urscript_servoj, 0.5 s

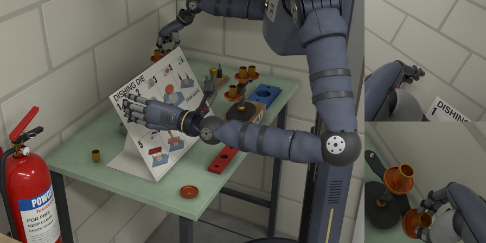R joints -20 39 29 92 53 -55 -16, 393 -561 141, 1 -1 -100, 99 -13 1, 17, tips 14 30 124, 25 62 124, 5 62 125, -10 40 61, -21 40 55. L joints -9 42 -23 113 19 7 82, 475 134 304, 36 -91 -18, -90 -29 -32, 96, tips 15 12 123, 21 -106 124, 4 -106 125, -13 -107 122, -28 -104 102. Torso joints 944. Base. Camera 446 1398 989, -4 -86 -51, -100 6 -2
servoj([-0.3458, 0.6864, 0.5032, 1.6051, 0.9229, -0.9543, -0.2834]) # right
rq_move(210) # right
set_thumb([0.014, 0.030, 0.124]) # right
set_index([0.025, 0.062, 0.124]) # right
set_middle([0.005, 0.062, 0.125]) # right
set_ring([-0.010, 0.040, 0.061]) # right
set_little([-0.021, 0.040, 0.055]) # right
servoj([-0.1606, 0.7246, -0.3958, 1.9771, 0.3351, 0.1226, 1.4377]) # left
rq_move(0) # left
set_thumb([0.015, 0.012, 0.123]) # left
set_index([0.021, -0.106, 0.124]) # left
set_middle([0.004, -0.106, 0.125]) # left
set_ring([-0.013, -0.107, 0.122]) # left
set_little([-0.028, -0.104, 0.102]) # left
set_torso([0.944])
set_base([0.000, 0.000, 0.0000])

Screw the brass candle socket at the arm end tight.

servoj([-0.0941, 0.3290, 0.5235, 1.7365, -0.0454, -1.2850, 0.6498]) # right
rq_move(255) # right
set_thumb([0.021, 0.060, 0.112]) # right
set_index([0.022, 0.048, 0.119]) # right
set_middle([0.005, 0.047, 0.118]) # right
set_ring([-0.010, 0.041, 0.058]) # right
set_little([-0.021, 0.041, 0.052]) # right
servoj([-0.1568, 0.7231, -0.3977, 1.9767, 0.3350, 0.1188, 1.4377]) # left
set_base([0.000, 0.000, 0.0001])
